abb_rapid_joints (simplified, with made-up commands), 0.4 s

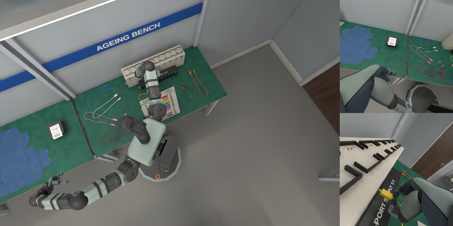R joints 123 51 -7 97 58 4 87, 280 -613 921, 14 -22 -96, -76 -65 4, 0, tips 14 30 91, 17 43 92, 5 38 53, -9 36 47. L joints 144 48 -8 69 -4 -79 -16, 449 419 1146, -54 -60 -59, -81 18 55, 60, tips 12 11 103, 13 -88 104, 5 -37 62, -8 -34 55. Torso joints 827. Base. Camera -143 141 2523, 10 -28 -95, -92 -40 2
T_ROB_R: MoveAbsJ [123.3,51.0,-6.7,96.5,57.7,3.9,86.9], v10, fine, tool0;
T_ROB_R: g_MoveTo 0.0;
T_ROB_R: Set_thumb [13.5,30.4,90.8];
T_ROB_R: Set_index [16.5,43.2,91.8];
T_ROB_R: Set_middle [5.5,37.9,52.9];
T_ROB_R: Set_ring [-8.5,36.5,47.0];
T_ROB_L: MoveAbsJ [143.9,47.6,-8.1,69.3,-4.4,-78.7,-15.7], v10, fine, tool0;
T_ROB_L: g_MoveTo 60.4;
T_ROB_L: Set_thumb [12.3,10.7,103.0];
T_ROB_L: Set_index [12.9,-87.8,104.3];
T_ROB_L: Set_middle [4.9,-36.9,62.2];
T_ROB_L: Set_ring [-8.0,-33.6,55.3];
Set_torso [826.7];
Set_base [0.0,0.0,0.0];

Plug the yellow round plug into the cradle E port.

T_ROB_R: MoveAbsJ [122.3,50.1,-5.8,93.9,57.7,2.0,85.6], v30, fine, tool0;
T_ROB_R: g_MoveTo 0.6;
T_ROB_R: Set_thumb [15.1,38.5,86.7];
T_ROB_R: Set_index [17.5,36.3,87.8];
T_ROB_R: Set_middle [5.5,37.8,53.2];
T_ROB_R: Set_ring [-8.5,36.3,47.1];
T_ROB_L: MoveAbsJ [143.6,47.6,-7.7,69.1,-4.4,-78.8,-15.6], v10, fine, tool0;
T_ROB_L: g_MoveTo 60.1;
T_ROB_L: Set_thumb [12.4,10.0,103.3];
T_ROB_L: Set_index [12.4,-89.1,103.8];
T_ROB_L: Set_middle [4.9,-36.9,62.0];
T_ROB_L: Set_ring [-8.0,-33.6,55.2];
Set_base [0.1,0.0,0.0];
